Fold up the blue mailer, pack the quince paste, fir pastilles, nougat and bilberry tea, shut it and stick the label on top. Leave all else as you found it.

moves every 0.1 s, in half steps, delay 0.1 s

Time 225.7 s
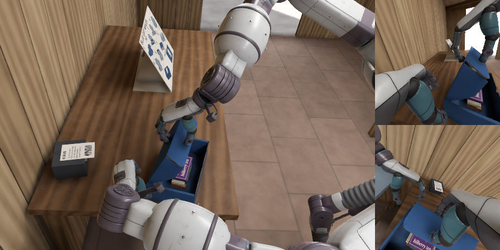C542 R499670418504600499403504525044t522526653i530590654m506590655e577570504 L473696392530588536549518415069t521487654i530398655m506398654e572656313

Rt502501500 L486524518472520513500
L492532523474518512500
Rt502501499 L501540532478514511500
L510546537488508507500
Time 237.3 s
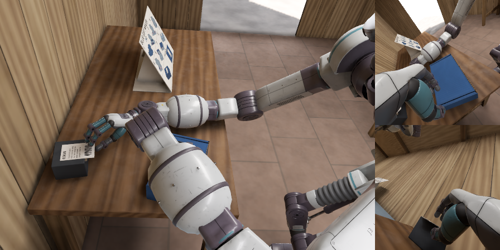C542 R425702440434547441465412468031t522533653i530584654m506584654e578703507 L488681396499599486491486401044t522474653i530410655m506410654e553643294

R487502490
R492500493
R496500498
hold
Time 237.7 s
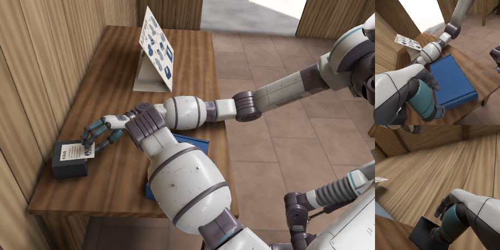C542 R423703438435547441465412468031t522533653i530584654m506584654e575702504 L488682396499599486491486401044t522474653i530410655m506410654e553643294

hold
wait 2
Rt500504500i500498501m500497501
Rt500506500i500496501m500496501
Ri500495500m500495500
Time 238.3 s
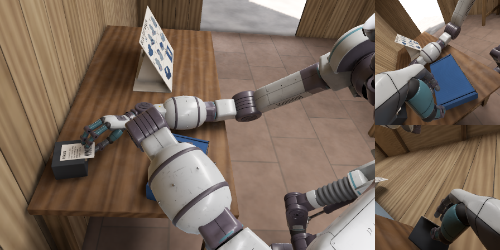C542 R423703438434547441465412468028t522534653i530583655m506582655e575702504 L488681396499599486491486401044t522474653i530410655m506410654e553643294

Rt500505500i500493500m500494500
Rt500505500i500493500m500494500
Rt500505500i500494500m500494500
Rt500505500i500493500m500494500
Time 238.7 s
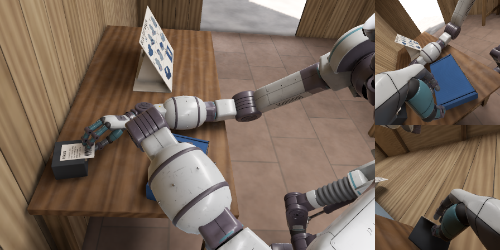C542 R423703438434547441465412468014t522541653i530575655m506575655e575702504 L488681396499599486491486401044t522474653i530410655m506410654e553643294

Rt499505500i500493500m500494500
Rt499505500i500493500m500494500
Rt500505499i500494499m500494499
R500494500t500503500i500497499
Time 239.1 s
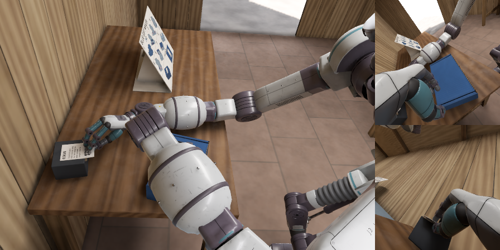C542 R423703438434547441465412468002t521546654i530568656m506568655e575702504 L488681396499599486491486401044t522474653i530410655m506410654e553643294

R500486500t501512496i500490496m500496498
R500480500t503525490i499482492m501494496
R500478500t504534484i499476489m501491495
R502472499t504532485
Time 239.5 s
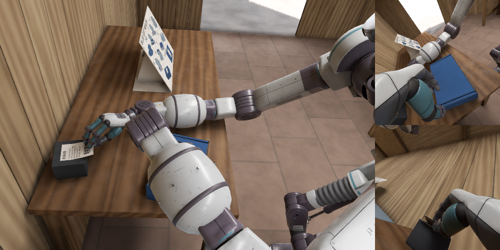C542 R423699438434547441465412469000t521551652i530565654m506564653e575701505 L488682396499599486491486401044t522474653i530410655m506410654e553643294

R500460500t505528487
R501450502m500491495
R503440500
R502438503
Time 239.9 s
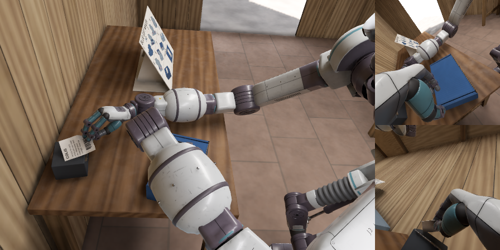C542 R423690438434547441465412468000t520552652i528565654m506564653e574698510 L488682396499599486491486401044t522474653i530410655m506410654e553643294

R501436502
R501436502
R501436502e488468527
R501450502e492476519
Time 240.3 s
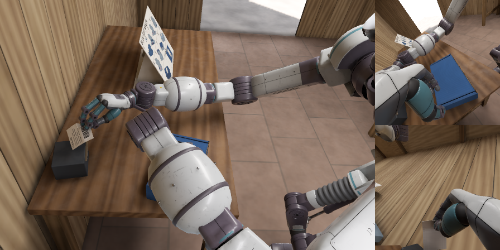C542 R424676438434547441465412468000t520552652i528565654m505564653e571691518 L488682396499599486491486401044t522474653i530410655m506410654e553643294

Re494488509
R500498500
hold
hold
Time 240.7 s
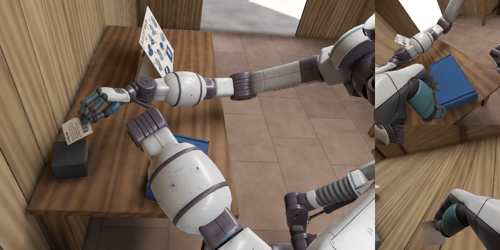C542 R424672438434547441465412468000t520552652i528565654m505564653e570687521 L488682396499599486491486401044t522474653i530410655m506410654e553643294

R546498498500510500500 L493500500
R594496495500518500500 L487500500
R616494495500522500500 L493498500
R615490494498522501500
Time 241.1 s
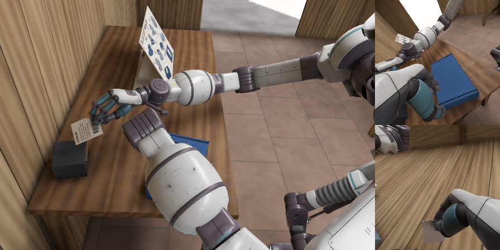C542 R436671438429547447462412472000t520552652i528565654m505564653e576685532 L486682396499599486491486401044t522474653i530410655m506410654e552643295

R612498493500522500500
R609504488500520500500 L499502498
R606502488500520500500e531478542
R606502488502520499500e527490530
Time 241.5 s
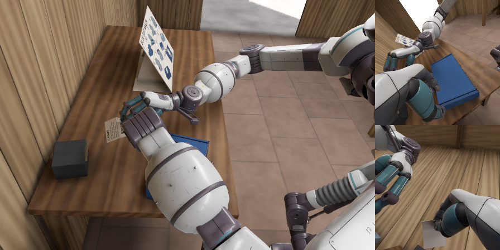C542 R460670436421546460459411479000t520552652i528565654m505564653e584671553 L486682396499599486491486401044t522474653i530410655m506410654e552643295

R598500487502516499500e525504516
R588506481502514499500e519516506
R580506477500512500500e516522498
R579510476500512500500e514530492
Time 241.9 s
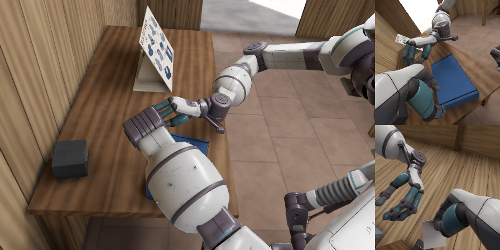C542 R481671434417547470456412484000t520552652i528565654m505564653e590671558 L486681396499599486491486401044t522474653i530410655m506410654e552643295

R580512473501510502500e512534486
R580514470501510502500e511540482
R577512470500510500500e511542474
R571514472500510500500e511544474
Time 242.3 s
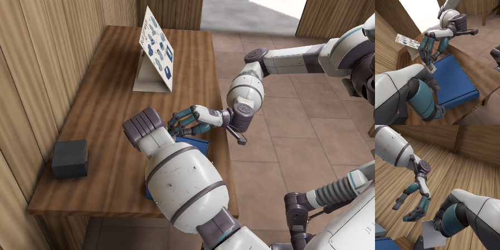C542 R499674429415547477455412488000t520552652i528565654m505564653e593678556 L486681396499599486491486401044t522474653i530410655m506410654e552643295

R544508482
hold
hold
R498500497
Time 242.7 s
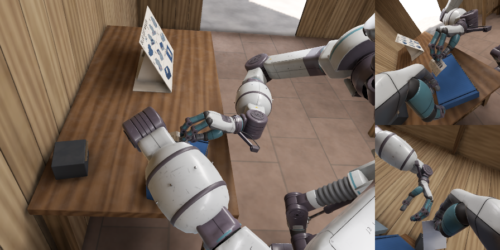C542 R507675426414547480454412490000t520552652i528565654m505564653e595683552 L486681396499599486491486401044t522474653i530410655m506410654e552643295

Rt507527487i501477489
hold
hold
R499500498
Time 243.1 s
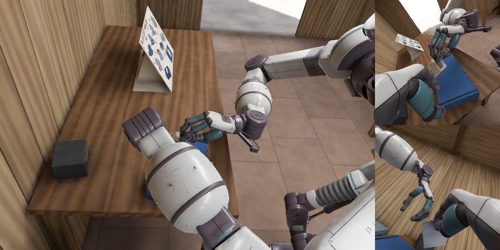C542 R507675426414547480454412489000t520552652i528565654m505564653e595684552 L486681396499599486491486401044t522474653i530410655m506410654e552643295

hold
hold
hold
R507514502 L502504513
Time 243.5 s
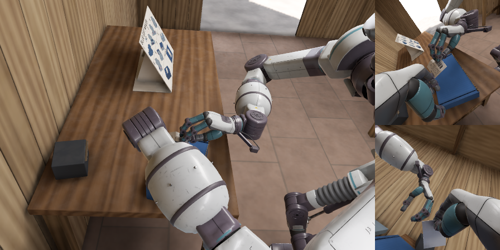C542 R507675426414547479454412489000t520552651i528565654m505564653e595684552 L486681396499599486491486401044t522474653i530410655m506410654e552643295

R511528504 L505508526
R511532504 L507510532
R510528503e511506504 L507510532
R511526502 L507510532
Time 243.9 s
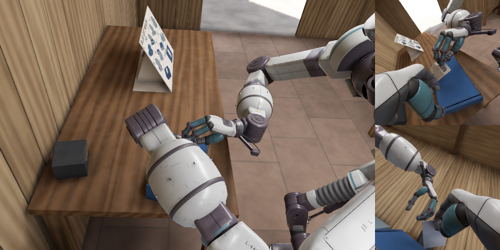C542 R509681426414547479454412489000t520552651i528565654m505564653e598686552 L487683402499599486491486401044t522474653i530410655m506410654e550644298

R512526503 L506510531
R515526504 L506508531
R516526505 L507510532
R515524504 L508510531
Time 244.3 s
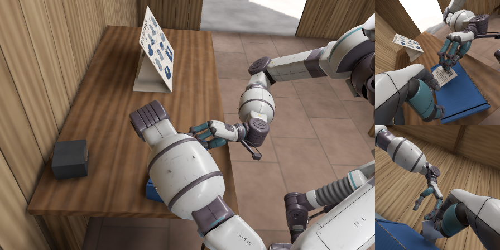C542 R512686427414547479454412489000t520552651i528565654m505564653e601688553 L489685408499599486491486401044t522474653i530410655m506410654e548646302

R512524503t508526488i501477489 L507510530e492502513
R510522503 L506510531e491500514
R507520502 L507510532
R507520502 L507510532
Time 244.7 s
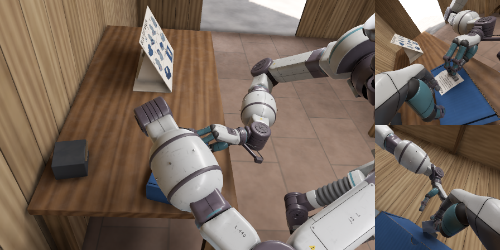C542 R514691428414547480454412489000t520552652i529564654m505564653e604689554 L490687415499599486491486401044t522474653i530410655m506410654e546647305

R508518501e505500504 L507512530
R506512501 L511524524
R500504500 L513536518
L513538510
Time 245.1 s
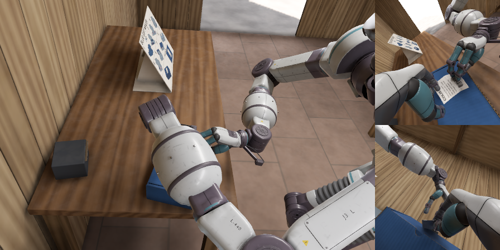C542 R515694428414547480455412489000t520552652i529564654m505564653e605690554 L492692421499599486491486401044t522474653i530410655m506410654e544649309

L508532507
L505524504
L503522500m500500501
L500522500500498500500
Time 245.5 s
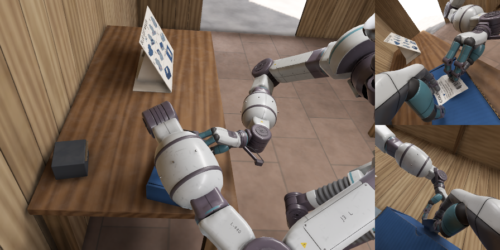C542 R515695428414547479454412490000t521552652i529565654m505562652e605690554 L494697423499599486491486401042t522474653i530412654m506411654e545652310

L499524498i500497501
L498522497m500498501
Rt505528487m501496497 Li500494501m500497501
L496518495497500500500i500493501
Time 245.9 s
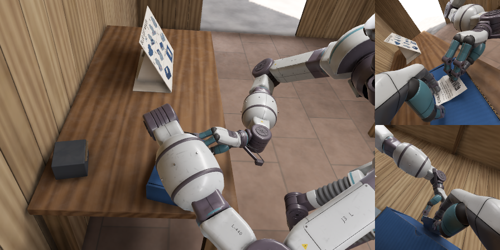C542 R515694428414547479455411490000t522551652i529565655m506560651e606690554 L494698423499599488492488401041t522474653i530414654m506412654e546654309

Li500492502m500496502
Rt503521492i500481492m500497499 Li500492502
R499498498t501507498i500494498m500499500 Li499491502m500496502
R496496498t500499500i499500500m500501500
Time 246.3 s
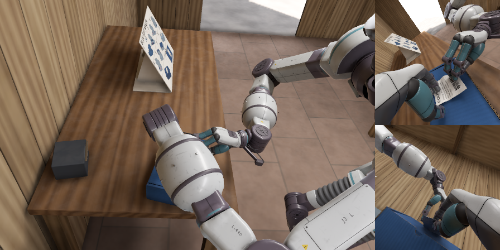C542 R515694428414546479455411490000t522550652i531565655m506560651e606690554 L494698423499599488491488401042t522474653i530414654m506411654e546654309

R496496498i499501500 Li499490501
R496496498t500502499i499499499m500501500
R496494498t500502499 Li500490501
R496494498t501501499i500501499m500502500 Lm499497501
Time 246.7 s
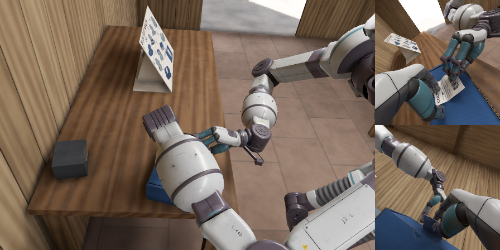C542 R515693428414547480455412489000t521548653i529567655m506561651e605690554 L494699423499599488491488401043t522474653i530412654m506410654e546654309

R497496500t501497499i500505499m500506500 Li500490501
R496496501t502499500m500505502
R496494501t502496500i500507501m500507502
R497496500t501496500i501504501m500507502
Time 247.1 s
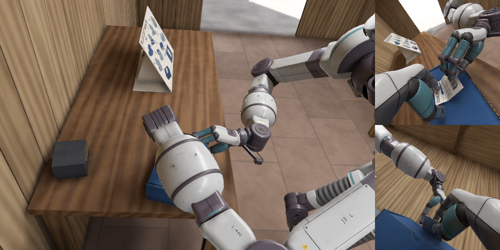C542 R514692428414547479455412489004t521544652i529571654m506566652e604690554 L494699423499599488491488401044t522474653i530410654m506410655e546654309

R497496500t501491500i501506501m500510502
Rt501488500i501507500m500511502
R508498504t501485500i500510500m500512501
R522500509t500486500i500509500m500510501
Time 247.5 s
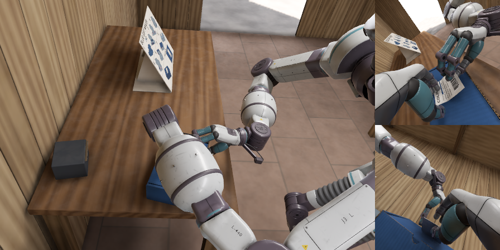C542 R514691427414547479455412489026t522533653i530579655m506578654e604689554 L494699423499599488491488401044t522474653i530410654m506409655e546654309

R531498512t500491499m500506500 Li500493502
R537496510e516492515
R537496510t502500500e515492516 Li499496501m500499500
R533496508t502503500 Li499498500m500502499
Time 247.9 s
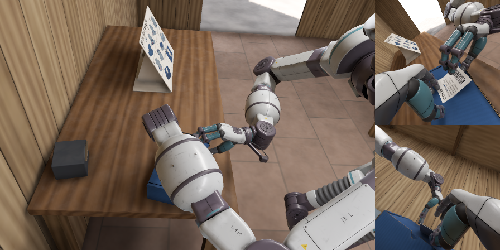C542 R520691430414546480455411489045t521520653i530586655m506586654e607689556 L494698423499599488491488401047t522474653i531405656m505408655e546654309

R524498502t502505500 Li499499500
R513498500t502505500 Li499500501
Rt501505500 Li499500500
Rt500504500 Li499501500
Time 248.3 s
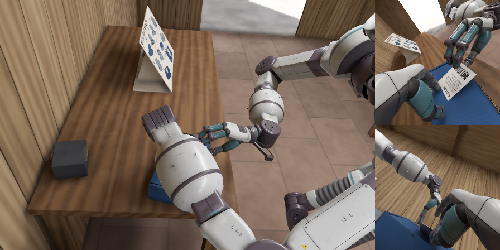C542 R524690431414546479455411489041t522525653i530586655m506586654e610689558 L494699423499599488491488401046t522474653i530406656m505409654e546654309

Rt500503500
Rt500503500 Li500502500
R496504501 Li500502500
R494504502t499501500 Li500503500
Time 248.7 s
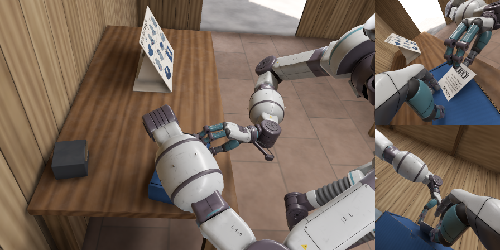C542 R524691431414547479455412489037t523529653i530586655m506586654e610689558 L494699423499599488491488401046t522474653i530407655m505409654e546654309

Li500504500
hold
Rt499500500 Li500504500
Li500505500
L498508494
Rt499499501 L498494494i500506499
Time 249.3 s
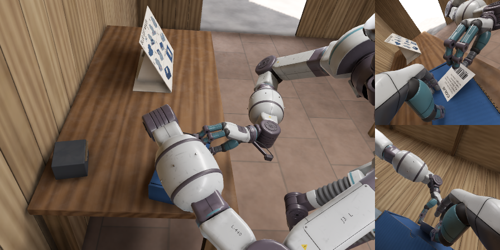C542 R524691431414547479455412489036t521530653i530586655m506586654e610688558 L494699424499599488492488401045t522474653i530408655m505409654e546654309

R499498498 L499480496e493478500
R500492500t500499500 L501466502i500500499
R496490498500504500500 L508466507i500498500
R485494496500510500500 L517474512i500497501
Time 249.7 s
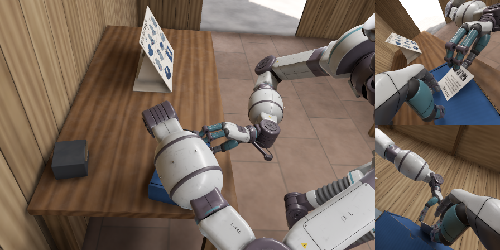C542 R523690431414547479454412489037t521528654i530586655m506586654e610688558 L494695423499599487492487401042t522474653i530413654m505409654e545651309

R478498494500516500500 L517482512500502500500
R475500494500520500500 Li500499500
R476500491502520499500e472532453
R476500491502520499500t501500500e471528454
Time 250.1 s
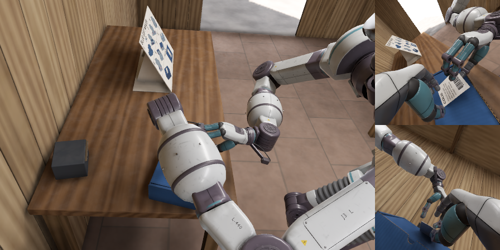C542 R519689430412547488453412494038t521528653i530586655m506586654e606694551 L497691425498599486491486401044t522474653i530410655m505409654e544650310

R481500494500516500500 L501500502
R490502497
hold
hold
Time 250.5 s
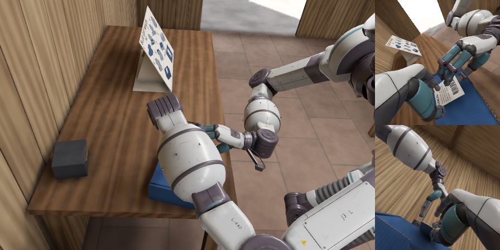C542 R515690429412547498453412499038t522528653i530586655m506586654e602698544 L497691425499599487491487401044t522474653i530410654m505409654e544650310

hold
hold
hold
R501498502
hold
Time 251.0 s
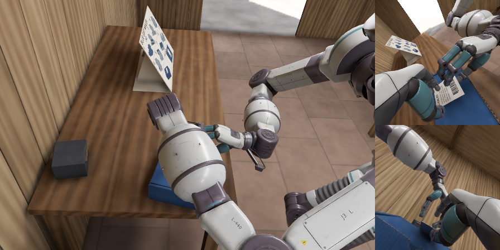C542 R515690429412547498453412499038t522528653i530586655m506586654e602698544 L497691425499599487491487401044t522474653i530410654m505409654e544650310

hold
hold
R500502500 L502504503503502500500t500496500i500503500m500503500
R500506500t499500500 L505510506507502500500t500494500i500505500m500505500
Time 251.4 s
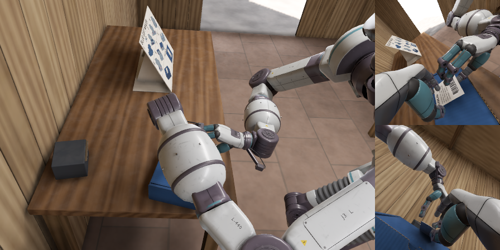C542 R515689430412547498453412499038t522528653i530586655m506586654e602698544 L497691425499599487491487401044t522474653i530410654m505410654e544650310

R499508498500498500500 L506512508509502498500
R499506498 L503512508509504498500t500495500i500504500m500505500
R500506500500498500500 L503512508509504498500t500496500i500504500m500505500
R500506500500498500500 L504512509509504498500t499500500i500501500m501500500
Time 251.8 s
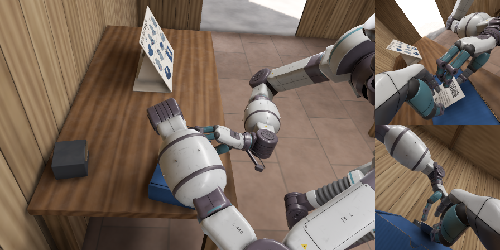C542 R515691429412547497453412499038t521528653i530586655m506586654e603698544 L498693427499600493488493401031t522467653i530416654m505416654e546653309

L506510508509504498500t500491498i500506499m501503499
L506512508509504498500t500499500i500501500m500502500
Rt501500501 L502514503507502500500t500495499i500503500m500502500
L500516500503500500500t501487497i500508498m500505499
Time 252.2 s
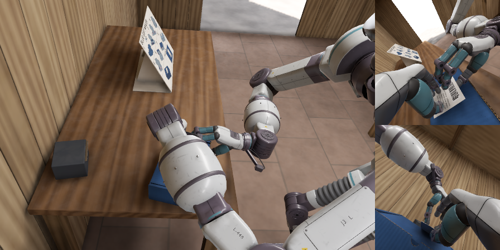C542 R515691429412547496453412498038t521528653i530586655m506586654e603698545 L499696429500600500485500401023t522463653i530420654m506419654e547657309

L500516500t500499500i500501500m500501500
Rt500501500 L501518502t500505501i500498500
L500518500i500495502m500498501
Rt500501499 L500516500i500497501
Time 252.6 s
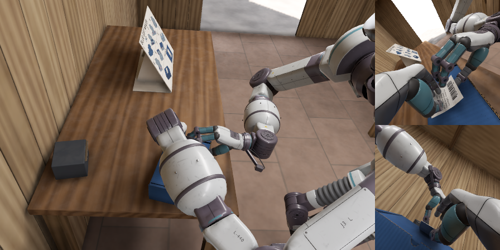C542 R515691429412547496453412498038t522528654i530586655m506586654e603698545 L499699430500600500486500401020t522461653i530421654m506420654e548659309

L499518498
L499524498t500502501i500496501
L499526498
R500500500500498500500t500504499 Lt499503501i500496501
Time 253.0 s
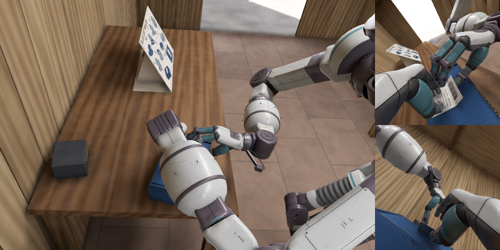C542 R515691429412547497453412498041t521525654i530586655m506586654e603698545 L499700430500600500486500401022t522463653i530422654m506420654e548659309

Li500496501
Rt501505499 Lt499504501i500495501
R502498499
R508498497 Lt499505501
